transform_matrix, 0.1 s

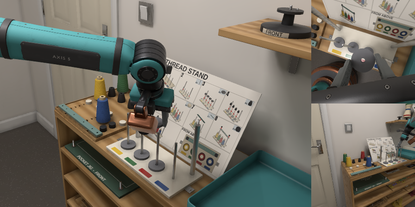R 456 -450 194, 36 10 -93, 25 -97 -1, 53. Camera -222 -841 648, 77 44 -46, 52 -86 4
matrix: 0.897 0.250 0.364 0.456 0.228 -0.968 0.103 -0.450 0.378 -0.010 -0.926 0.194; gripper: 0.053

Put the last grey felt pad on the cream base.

matrix: 0.910 -0.182 0.373 0.448 -0.169 -0.983 -0.067 -0.504 0.378 -0.002 -0.926 0.180; gripper: 0.048
